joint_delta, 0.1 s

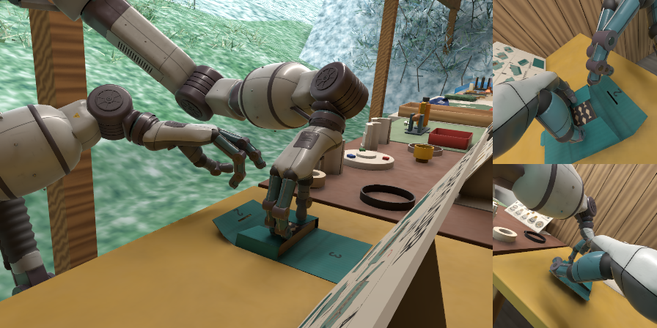R joints 37 10 -61 112 -23 -61 52, 571 236 76, 45 26 -85, 80 30 52, 35, tips 79 60 132, 26 144 141, 6 87 148. L joints 53 34 -29 79 79 -88 -69, 717 250 43, 0 1 -100, -3 100 1, 64, tips 21 -15 153, 30 -98 154, 6 -100 154. Torso joints 524. Base. Camera 1030 -337 335, -55 78 -28, 81 59 5

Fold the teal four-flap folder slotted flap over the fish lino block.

R501500500500501500499499t496568458i511531480m501597484 L498499499495500502495503t501501500i500498501m500499500 B500500500
